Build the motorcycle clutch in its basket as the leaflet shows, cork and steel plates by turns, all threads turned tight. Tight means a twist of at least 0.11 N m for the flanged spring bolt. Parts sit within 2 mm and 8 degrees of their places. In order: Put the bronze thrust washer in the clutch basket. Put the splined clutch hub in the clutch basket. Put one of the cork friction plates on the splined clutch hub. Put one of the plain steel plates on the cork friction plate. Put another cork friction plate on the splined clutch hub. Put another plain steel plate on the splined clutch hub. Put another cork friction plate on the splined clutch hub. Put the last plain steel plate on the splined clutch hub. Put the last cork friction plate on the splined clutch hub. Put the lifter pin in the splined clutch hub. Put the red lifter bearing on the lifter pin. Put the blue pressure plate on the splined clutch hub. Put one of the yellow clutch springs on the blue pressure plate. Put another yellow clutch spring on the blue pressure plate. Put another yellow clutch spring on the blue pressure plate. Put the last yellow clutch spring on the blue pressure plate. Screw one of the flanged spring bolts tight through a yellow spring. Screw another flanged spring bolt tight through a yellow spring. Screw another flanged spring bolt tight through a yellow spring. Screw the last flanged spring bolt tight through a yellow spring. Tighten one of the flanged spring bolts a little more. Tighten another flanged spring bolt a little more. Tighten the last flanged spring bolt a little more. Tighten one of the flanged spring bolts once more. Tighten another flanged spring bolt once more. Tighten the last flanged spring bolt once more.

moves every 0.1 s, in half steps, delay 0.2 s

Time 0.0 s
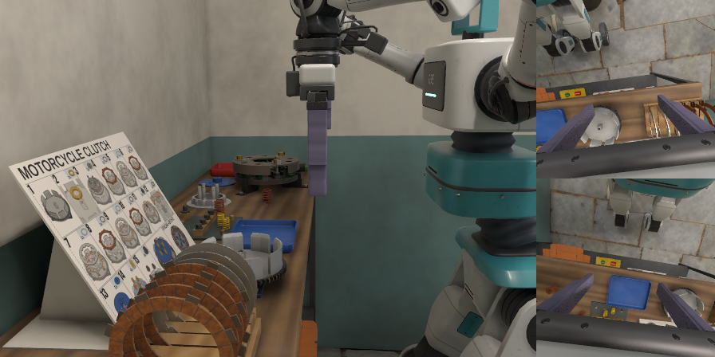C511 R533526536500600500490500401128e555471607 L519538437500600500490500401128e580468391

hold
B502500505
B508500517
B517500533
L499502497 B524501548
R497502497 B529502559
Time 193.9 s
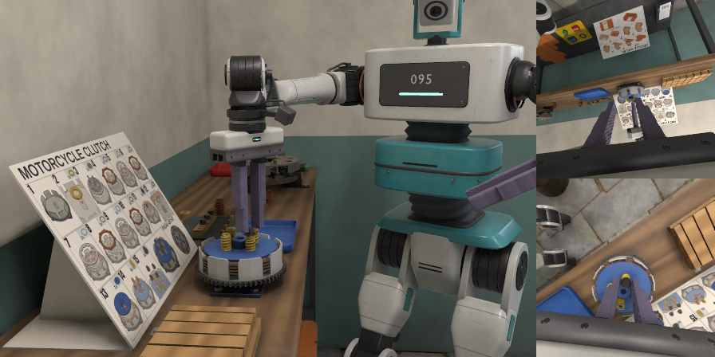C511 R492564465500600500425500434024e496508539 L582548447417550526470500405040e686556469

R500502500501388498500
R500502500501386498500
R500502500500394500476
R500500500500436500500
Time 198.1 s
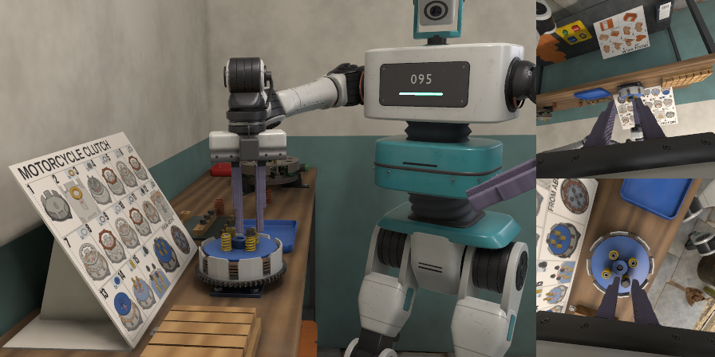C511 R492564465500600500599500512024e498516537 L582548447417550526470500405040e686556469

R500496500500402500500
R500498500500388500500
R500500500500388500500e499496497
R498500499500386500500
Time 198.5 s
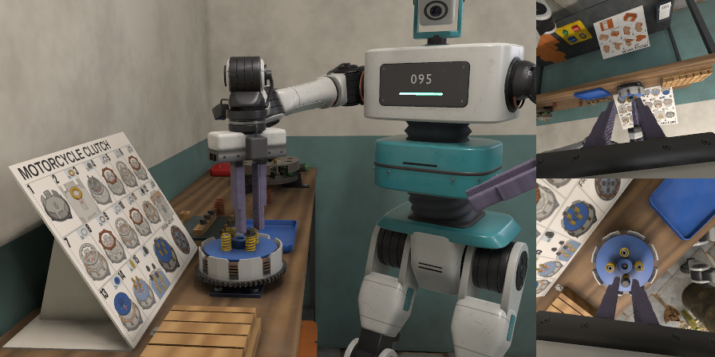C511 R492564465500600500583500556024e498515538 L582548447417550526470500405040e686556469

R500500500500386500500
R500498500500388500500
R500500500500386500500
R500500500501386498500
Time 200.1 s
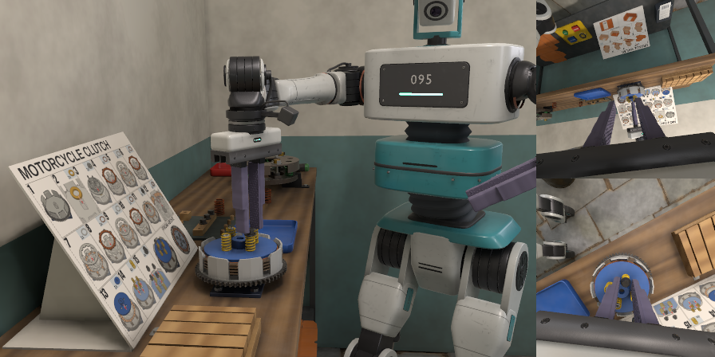C511 R492564465500600500441500419024e496508539 L582548447417550526470500405040e686556469

R500502500501386498500
R500504500501386498500
R500502500500394500476
R499500502500436500500
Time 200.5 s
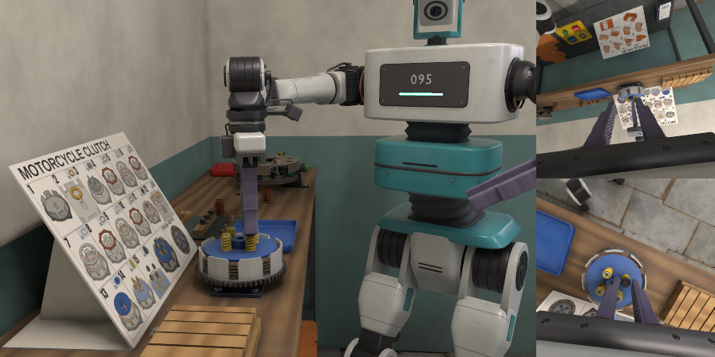C511 R492564465500600501524500403024e496508539 L582548447417550526470500405040e686556469

R500500500500478500500
hold
hold
hold
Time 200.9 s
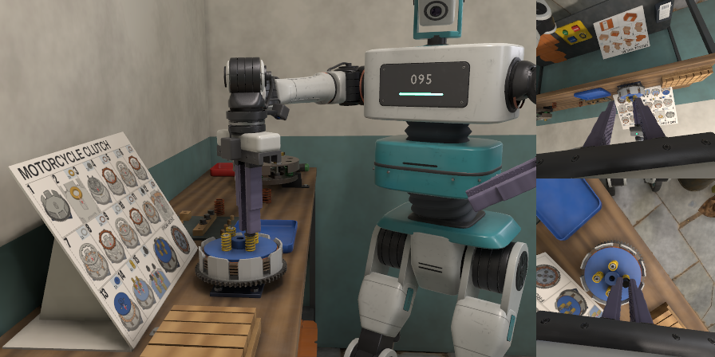C511 R492564465500600500560500420013e496507539 L582548447417550526470500405040e686556469

R500500500500546500500
R500500500500592500500
R500500500500606500500
R500500500500606500500
R500500500500608500500
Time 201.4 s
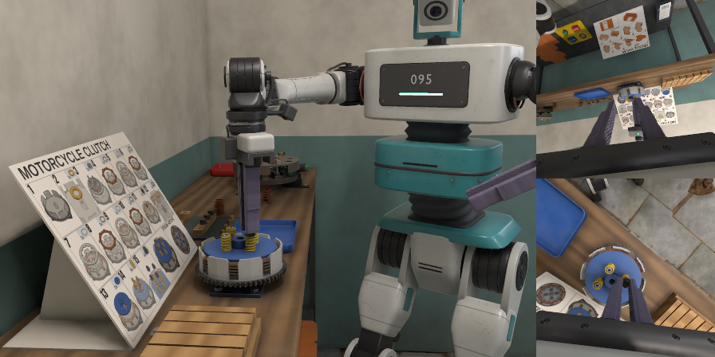C511 R492565465500600500529500404013e496507539 L582548447417550526470500405040e686556469

R500500500500608500500
R500500500500606500500
R500500500500606500500e502514501
R500500500502608501500
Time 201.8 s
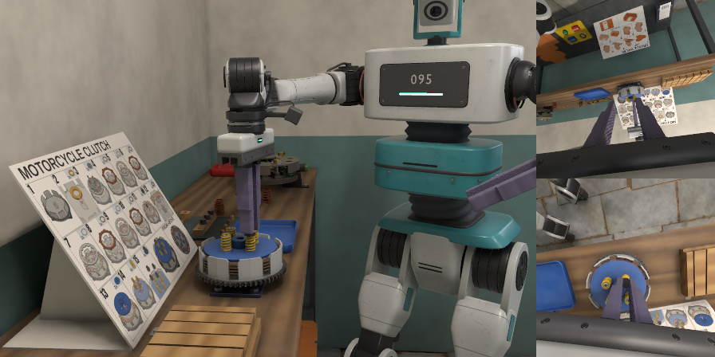C511 R492565465500600500450500414013e496508539 L582548447417550526470500405040e686556469

R500500500502608501500
R500500500499606502500
R500500500499606502500
R500500500500608500500
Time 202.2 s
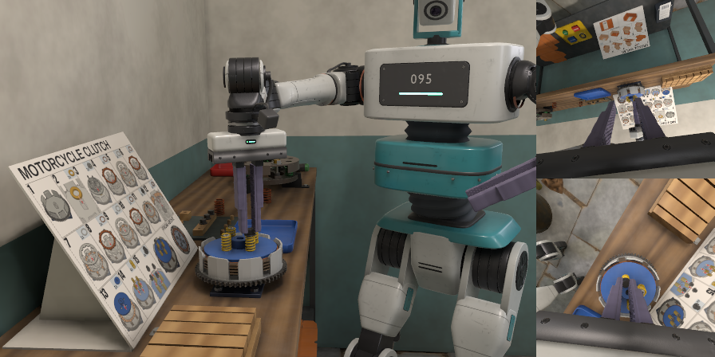C511 R492565465501600501405501468013e497510538 L582548447417550526470500405040e686556469

R500500500500608500500
R500502500500606500500
R500502500500606500500
R500502500500608500500
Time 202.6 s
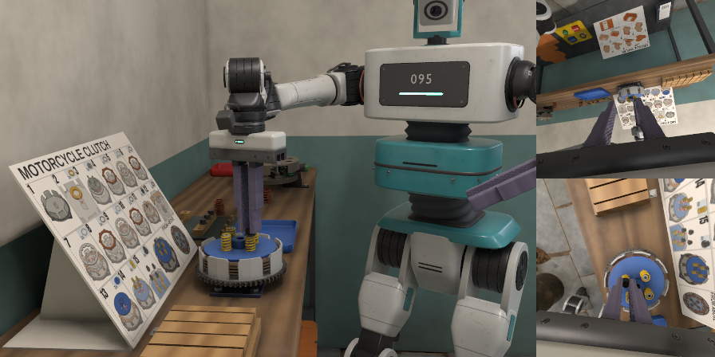C511 R492565465500600500418500557013e497511539 L582548447417550526470500405040e686556469

R500502500502608501500
R500502500502608501500
R500502500500608500500
R500502500500608500500
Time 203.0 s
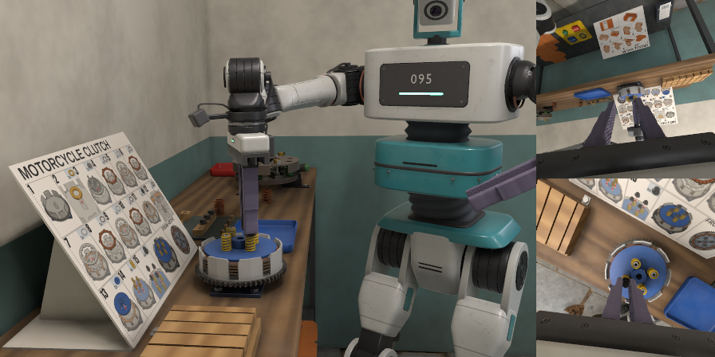C511 R492565465500600500485500599013e497512538 L582548447417550526470500405040e686556469

R500502500500602500500e505516498
R500502500500564500500
hold
R500502500500506500500
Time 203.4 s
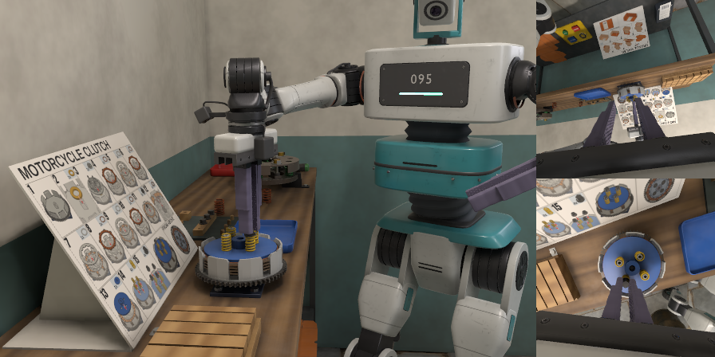C511 R492565465500600500553500585013e498514538 L582548447417550526470500405040e686556469

hold
hold
R500502500500500500511
hold
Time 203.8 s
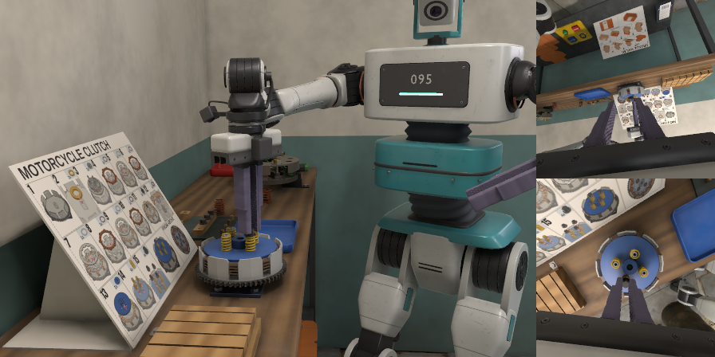C511 R492565465500600500568500574013e498515538 L582548447417550526470500405040e686556469

hold
hold
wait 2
R500496500
R500484500
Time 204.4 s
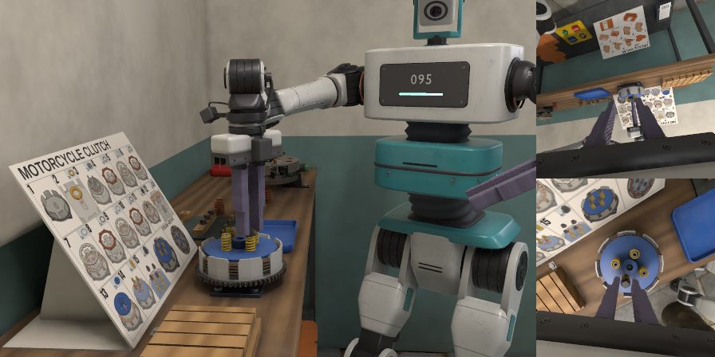C511 R492565465500600500568500573024e498515538 L582548447417550526470500405040e686556469

R498470506500496500500
R490466524500476500503e478478521
R481470546500454500500e459472548
R472478568500434500500e444464572
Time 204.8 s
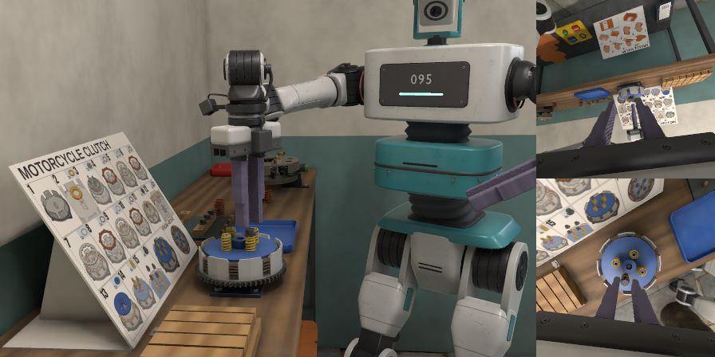C511 R492561466500600500565500576024e498513538 L582548447417550526470500405040e686556469

R468488588501422498500e441470590
R462498603501424498500e445478603
R460504609501428498500e454490611
R462508603501438498500
